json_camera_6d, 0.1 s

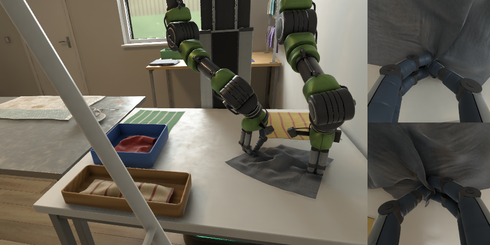R 238 97 785, 10 90 43, -91 25 -32, 0, tips 0 -4 144, 12 7 146, -12 7 146. L 383 136 673, 9 90 43, 47 -42 78, 0, tips 0 8 145, 12 -5 147, -12 -5 146. Base. Camera 451, -7 -90 -42
{"right": {"position": [0.238, 0.097, 0.785], "rotation": [0.393, 0.360, -0.846, -0.914, 0.249, -0.319], "gripper": 0.000, "thumb": [0.000, -0.004, 0.144], "index": [0.012, 0.007, 0.146], "middle": [-0.012, 0.007, 0.146]}, "left": {"position": [0.383, 0.136, 0.673], "rotation": [-0.881, -0.135, 0.453, 0.465, -0.421, 0.779], "gripper": 0.000, "thumb": [0.000, 0.008, 0.145], "index": [0.012, -0.005, 0.147], "middle": [-0.012, -0.005, 0.146]}, "base": [0.000, 0.000, 0.000]}

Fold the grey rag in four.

{"right": {"position": [0.236, 0.097, 0.786], "rotation": [0.401, 0.358, -0.843, -0.911, 0.248, -0.329], "gripper": 0.000, "thumb": [0.000, 0.019, 0.130], "index": [0.012, -0.011, 0.137], "middle": [-0.012, -0.011, 0.137]}, "left": {"position": [0.383, 0.137, 0.676], "rotation": [-0.883, -0.135, 0.449, 0.462, -0.419, 0.782], "gripper": 0.000, "thumb": [0.000, -0.017, 0.131], "index": [0.012, 0.016, 0.136], "middle": [-0.012, 0.013, 0.137]}, "base": [0.000, 0.000, 0.000]}
